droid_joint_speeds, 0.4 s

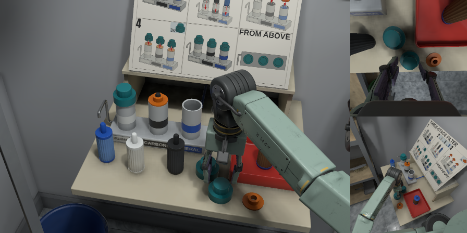R joints -95 101 70 130 69 97 -138, 529 161 70, 0 0 -100, -99 -17 0, 50. Torso joints 557. Base. Camera 398 799 791, 28 -71 -65, -93 -38 1

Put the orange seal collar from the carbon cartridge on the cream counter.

[0.47, 0.17, -0.13, -0.44, -0.16, 0.16, 1.30, 0.66, 0.001, 0.000, 0.000, 0.000]
